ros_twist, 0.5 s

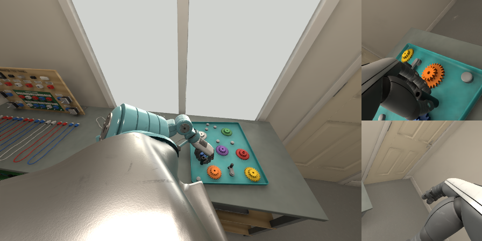R 459 -111 506, 0 0 -100, 100 0 0, 96, tips 15 -12 123, 21 106 124, 4 106 125. L 294 339 45, 0 0 -100, -82 58 0, 9, tips 15 -34 124, 24 -58 125, 6 -57 125. Base. Head 71 42. Camera 93 79 577, 24 71 -66, 95 -32 0

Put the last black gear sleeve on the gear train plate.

right_twist: {linear: {x: 0.000, y: 0.000, z: 0.000}, angular: {x: 0.00, y: 0.00, z: 0.00}}
right_gripper: {position: 0.096}
right_thumb: {thumb_x: 0.000, thumb_y: 0.000, thumb_z: 0.000}
right_index: {index_x: 0.000, index_y: 0.000, index_z: 0.000}
right_middle: {middle_x: 0.000, middle_y: 0.000, middle_z: 0.000}
left_twist: {linear: {x: -0.061, y: 0.174, z: 0.096}, angular: {x: 0.00, y: 0.00, z: 0.66}}
left_gripper: {position: 0.000}
left_thumb: {thumb_x: 0.000, thumb_y: 0.000, thumb_z: 0.000}
left_index: {index_x: 0.000, index_y: 0.000, index_z: 0.000}
left_middle: {middle_x: 0.000, middle_y: 0.000, middle_z: 0.000}
cmd_vel: {linear: {x: 0.000, y: 0.000}, angular: {z: 0.000}}
head: {pan: 0.00, tilt: 0.00}
